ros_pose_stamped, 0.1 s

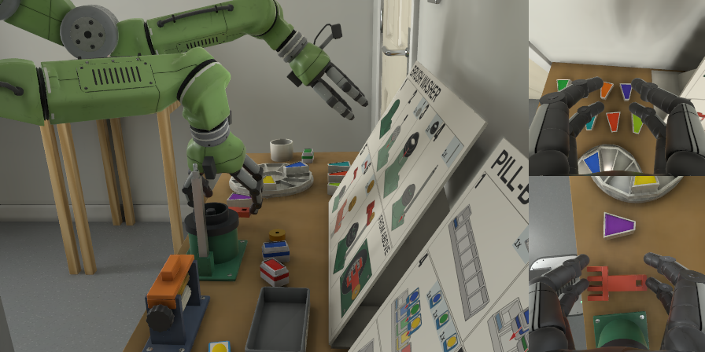R 430 121 847, 3 42 -91, 100 -7 0, 67, tips 18 -42 147, 18 42 147, -18 47 147, -18 -48 147. L 655 314 969, 71 3 -70, 5 -100 0, 34, tips 18 25 147, 18 -25 146, -18 -25 146, -18 25 146. Base. Camera 611 -721 1197, -13 93 -34, 99 12 -5
right_pose: {position: {x: 0.4299, y: 0.1212, z: 0.8468}, orientation: {x: -0.714, y: -0.665, z: -0.160, w: 0.148}}
right_gripper: {position: 0.0674}
right_thumb: {thumb_x: 0.0184, thumb_y: -0.0417, thumb_z: 0.1469}
right_index: {index_x: 0.0184, index_y: 0.0417, index_z: 0.1467}
right_middle: {middle_x: -0.0184, middle_y: 0.0474, middle_z: 0.1465}
right_ring: {ring_x: -0.0184, ring_y: -0.0476, ring_z: 0.1469}
left_pose: {position: {x: 0.6545, y: 0.3136, z: 0.9689}, orientation: {x: -0.923, y: -0.023, z: -0.385, w: 0.009}}
left_gripper: {position: 0.0340}
left_thumb: {thumb_x: 0.0182, thumb_y: 0.0250, thumb_z: 0.1468}
left_index: {index_x: 0.0184, index_y: -0.0250, index_z: 0.1464}
left_middle: {middle_x: -0.0184, middle_y: -0.0248, middle_z: 0.1463}
left_ring: {ring_x: -0.0184, ring_y: 0.0251, ring_z: 0.1464}
base: {forward: 0.0000, left: 0.0000, turn_left: 0.000}

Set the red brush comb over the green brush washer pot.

right_pose: {position: {x: 0.4170, y: 0.1133, z: 0.8881}, orientation: {x: -0.714, y: -0.665, z: -0.159, w: 0.148}}
right_gripper: {position: 0.0679}
right_thumb: {thumb_x: 0.0184, thumb_y: -0.0414, thumb_z: 0.1463}
right_index: {index_x: 0.0184, index_y: 0.0417, index_z: 0.1466}
right_middle: {middle_x: -0.0184, middle_y: 0.0254, middle_z: 0.1445}
right_ring: {ring_x: -0.0184, ring_y: -0.0266, ring_z: 0.1449}
left_pose: {position: {x: 0.6539, y: 0.3133, z: 0.9693}, orientation: {x: -0.923, y: -0.023, z: -0.385, w: 0.009}}
left_index: {index_x: 0.0184, index_y: -0.0252, index_z: 0.1463}
left_middle: {middle_x: -0.0184, middle_y: -0.0255, middle_z: 0.1463}
left_ring: {ring_x: -0.0184, ring_y: 0.0253, ring_z: 0.1463}
base: {forward: -0.0001, left: 0.0000, turn_left: 0.000}
